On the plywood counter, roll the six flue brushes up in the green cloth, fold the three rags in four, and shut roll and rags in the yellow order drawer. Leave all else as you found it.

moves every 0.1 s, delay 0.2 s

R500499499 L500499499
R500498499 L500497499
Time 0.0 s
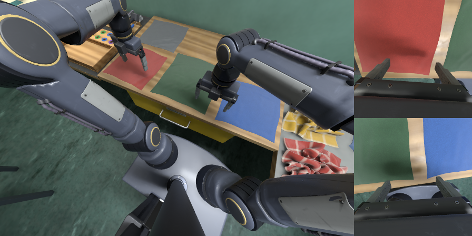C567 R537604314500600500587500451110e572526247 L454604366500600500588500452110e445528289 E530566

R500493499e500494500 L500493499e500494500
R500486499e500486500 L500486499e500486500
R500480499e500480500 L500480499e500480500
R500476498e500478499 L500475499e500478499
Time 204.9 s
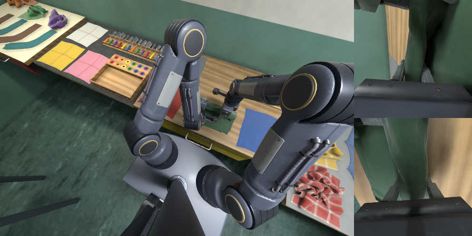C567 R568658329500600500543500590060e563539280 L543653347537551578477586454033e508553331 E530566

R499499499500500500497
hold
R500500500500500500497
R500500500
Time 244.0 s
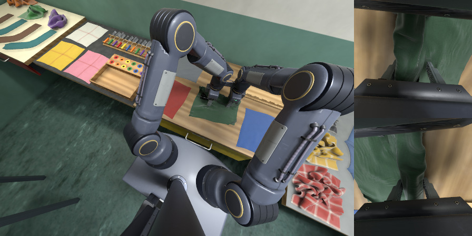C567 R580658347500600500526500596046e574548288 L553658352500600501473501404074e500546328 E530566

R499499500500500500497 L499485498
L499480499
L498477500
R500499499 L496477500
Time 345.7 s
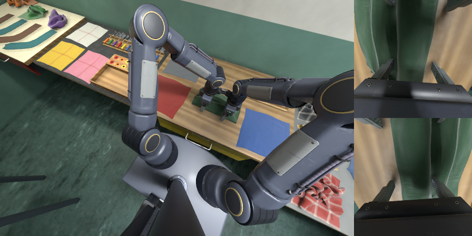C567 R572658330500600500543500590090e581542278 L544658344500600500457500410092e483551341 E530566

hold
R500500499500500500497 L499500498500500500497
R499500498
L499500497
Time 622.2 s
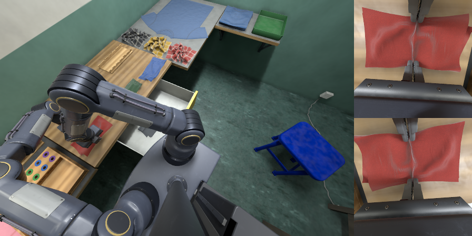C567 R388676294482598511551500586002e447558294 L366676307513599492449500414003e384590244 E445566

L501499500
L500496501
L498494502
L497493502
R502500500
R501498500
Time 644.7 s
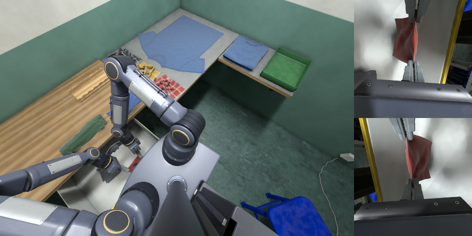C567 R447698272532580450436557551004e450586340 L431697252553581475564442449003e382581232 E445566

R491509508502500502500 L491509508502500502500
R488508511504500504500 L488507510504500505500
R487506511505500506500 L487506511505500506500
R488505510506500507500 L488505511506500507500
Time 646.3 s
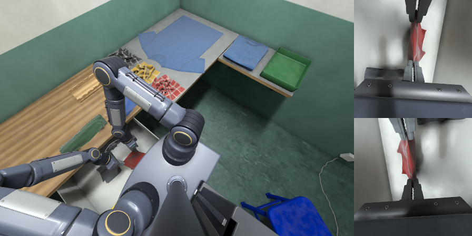C567 R434705282512593466426531560004e446580331 L418704262532594492574469440003e385578237 E445566

R501500500
R501501499
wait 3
R501499500
Le501500502
Le507495511
Le512492518
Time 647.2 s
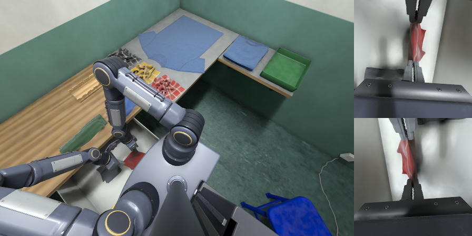C567 R434706282512593466426531560004e446580331 L418704262532594492574469440003e385578237 E445566

L501499500500500500500e514492520
Le514493519
L501500500e514493518
Le514495518
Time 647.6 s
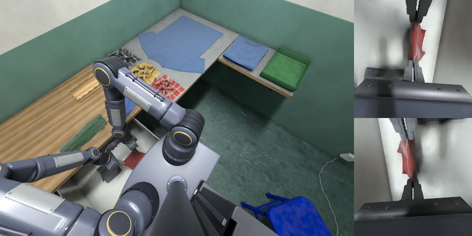C567 R434706282512593466426531560004e446581331 L418704262532594492574469440003e390574245 E445566

Le514496517
Le514496516
R499501501501500501500 L499500501501500501500
R498502502502500503500 L498502502502500503500e505499506
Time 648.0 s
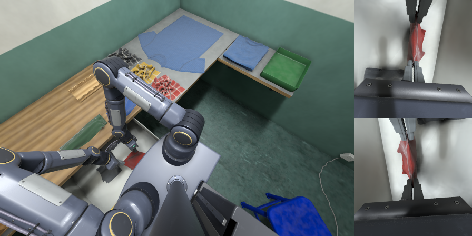C567 R434706282512593466426531560004e446580331 L418704262532594492574469440003e396572252 E445566

R496504503504500505500 L496504503504500505500e502501503
R495506505505500506500 L495506505505500506500e501502503
R493508506507500508500 L493508506507500508500
R492509507508500509500 L492509507508500509500
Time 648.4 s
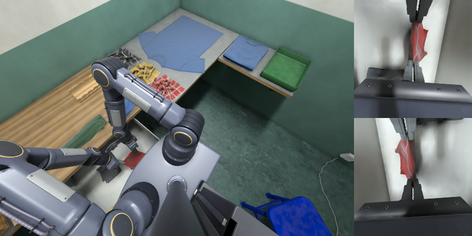C567 R433707283507595470425525561004e444579326 L417705263528596495575475439003e398572253 E445566

R491509508509500510500 L491509507508500510500
R490510509509500511500 L490510508508499510500
R490509509508500510500 L490509508508499510500
R489509509508500510500 L490509509509500510500
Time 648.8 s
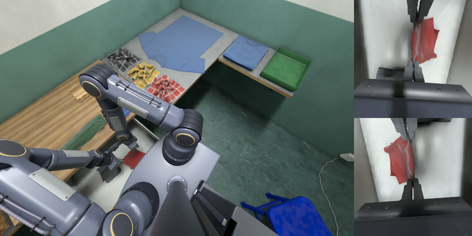C567 R429711286495598480422508563003e439577311 L413709266515599505577492437003e397574255 E445566

R490508508509500510500 L490509509509500510500
R490508508509500511500 L490509509508500510500
R489508509509500511500 L490509508508500510500
R489507510508500510500 L489508509508500511500
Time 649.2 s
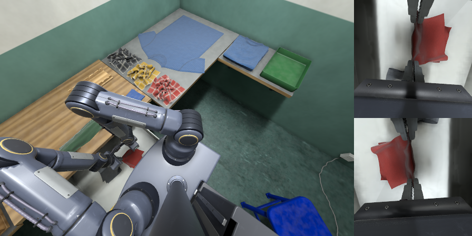C567 R425715290480598492422489562003e435580292 L408714270501598518578511438003e396579257 E445566

R488507510508500510500 L488507510509500511500
R488506511509500510500 L488507511509500510500
R488506511509500510500 L488506511508500510500e495517502
R488504510508500510500 L489506510507500510500e497516504
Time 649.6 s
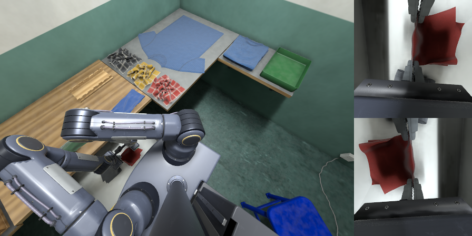C567 R419718294466594503425471560003e434588275 L403717274486595529574529440003e395586259 E445566

R490504509507500509500 L490505509507500509500e497515503
R492503508506500507500 L491504507506500507500e494514498
R494502506504500505500 L493502506505500505500e492511494
R495501504503500504500 L495501505504500504500e493509494
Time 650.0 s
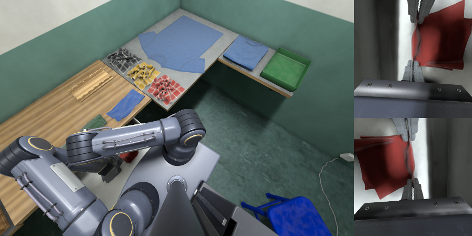C567 R415720298454588512430456556003e435596264 L399720278475589538570544443003e394593260 E445566

R498501503502501503500 L498501503e496508496
Le498503498
hold
hold
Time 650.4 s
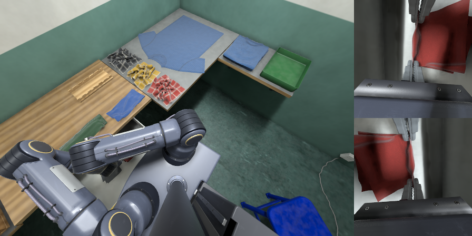C567 R413721300450585516433450555003e436599261 L397721280471586542567550446003e392595258 E445566

R500498500500500500531 L500498500500500501531
R499497501 L499497501
R499497502 L499496502
R499497502 L499496502
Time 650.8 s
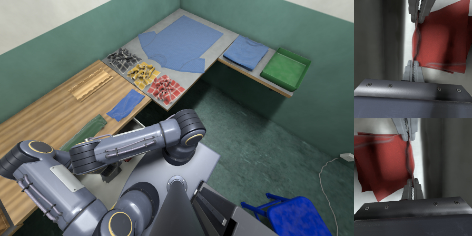C567 R412721300450585516433450555011e436598262 L396720280470586542567550445003e392595258 E445566

hold
R501498500
R502496499 L502497499
R503493498 L503493498
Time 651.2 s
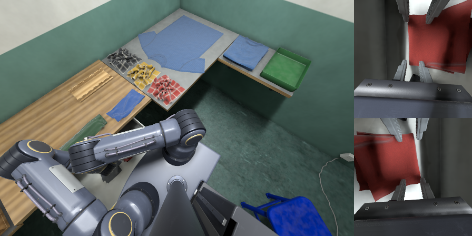C567 R412720300450585516433450555034e436598262 L396719281470586542567550445034e392594258 E445566

R504489497 L504488497
R506485495 L506485495
R508481494499500499500 L508481494499500499500
R509476493498500497500 L509477493498500497500
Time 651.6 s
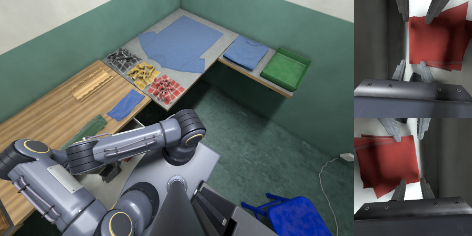C567 R413716299450585516433450555034e437594261 L397715279470586542567550445034e393590258 E445566

R511471491497500495500 L511472492496500495500
R513469489495500493500 L513469490494500493500
R514468489494500492500 L514468489493500492500
R513467491494500491500 L513468490493500492500
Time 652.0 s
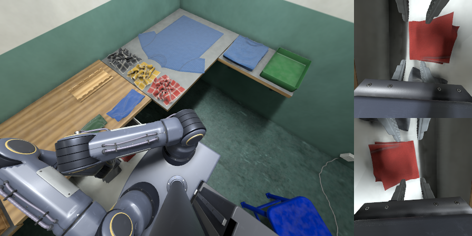C567 R418705295456589512430457557034e440578265 L402704276476590537570542443034e396576255 E445566

R511466492494500491500 L511467492493500492500
R509465493493500491500 L509464493493500492500
R506465495493501491500 L507465495493500492500
R505464497494501490500 L505464497492500492500
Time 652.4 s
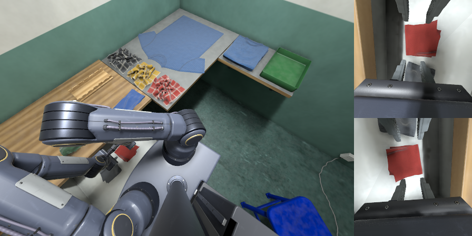C567 R422691292468595504425472560034e448558279 L406690272487595528575528440034e405557248 E445566

R504465498495500491500 L504465498492500492500
R503467498495500492500 L503467498493500493500
R502471498495500493500 L503471497494500494500
R502476498496500494500 L502476498495500495500e520485491
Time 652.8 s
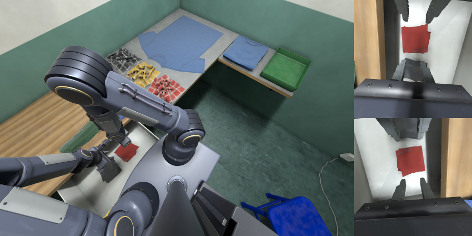C567 R423676291480598497423487562034e460544298 L407676271498598518577513438034e417543241 E445566

R502481498497500495500 L502481499496500496500e516490494
R502486499497500496500 L502486499497500497500e510493496
R502492499 L501492499498500498500e504497498
R501497499 L501497499e501499500
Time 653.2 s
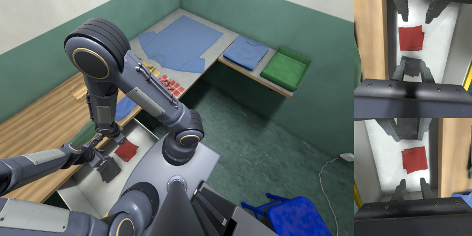C567 R424667290488599492422496563034e467541307 L408667271504599512578505437034e424537238 E445566

hold
hold
hold
hold
L501500500
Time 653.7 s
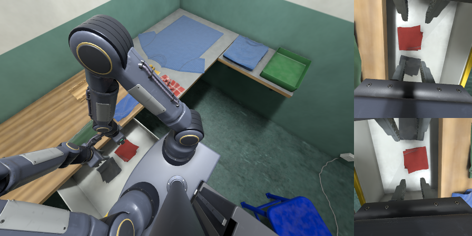C567 R424667290488599491422496563034e467541308 L408667270505599512578503437034e424537237 E445566

L500500501
hold
L501500500
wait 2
R500497505500498500512 L502497503500498500500
R500494511500495499500 L503494507500495500500
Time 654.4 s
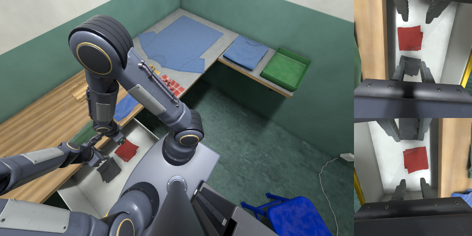C567 R424667290488599491422496563034e467541308 L408667271505599512578503437034e424537238 E445566

R499491517500493499500 L504491512500492499500
R498489520500491499500 L505489515500490499500
R497487525500488499500 L505487518499488499500
R497485530499486499500 L506485521499487499500
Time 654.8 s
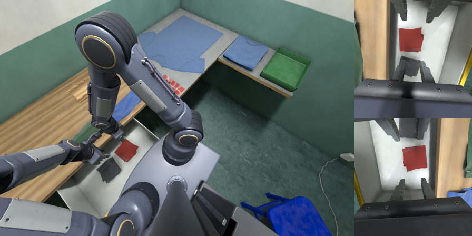C567 R423664295490599490418497557046e471541315 L409664274505599512583503444034e428536239 E445566

R497484534499484499500 L507484524499485499500
R496484536500483499500 L508484526499483499500
R495488536500483499500 L509487528500482499500
R494492537500482499500 L510491529501482499500
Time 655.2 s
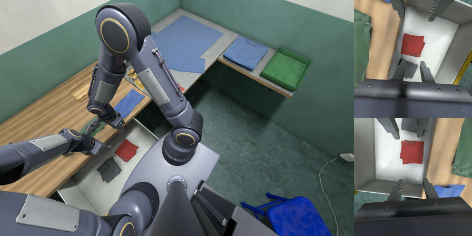C567 R422658308494599488407499538046e477542327 L411658284504599512592501462034e437535243 E445566

R493495537501482500500 L510495531500482500500e524507521
R492496537501481500500 L510496532500481500500e526509523
R493497536501481500500 L511497533500482500500e525511523
R493498535501482500500 L511498534501482500500
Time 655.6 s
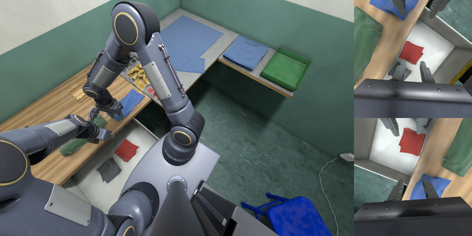C567 R418655324498599487401500513046e479546335 L415655297502599512599500488034e447537251 E445566

R493500534501482500500 L510501535501482500500
R493502533500481500500 L511502535501481500500
R493504532500481500500 L510504535500481500500
R493504529501482501500 L510504534500482500500
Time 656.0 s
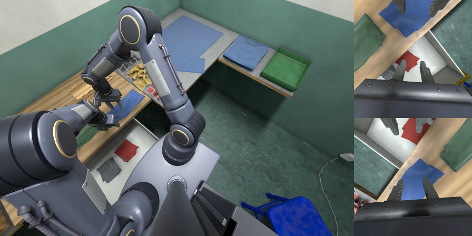C567 R415655339502599488401500486046e478553342 L419655311498599513599500514034e456543260 E445566

R493506527501482501500 L510506534500482500500
R493507524501482500500 L509507532501482501500e520526522
R494509520501482500500 L508508530501482501500e518527521
R494509516501482501500 L508509528501482500500e514527519
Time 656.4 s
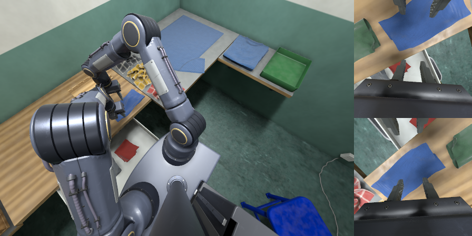C567 R412657351505599489408500460046e475560347 L423657326495599511592500540034e464553270 E445566

R494510514501481501500 L507510526501481500500
R494511511501482500500 L506511523500481500500
R496510506500483500500 L505511518500483500500
R497509502500485500500 L504510513501485500500
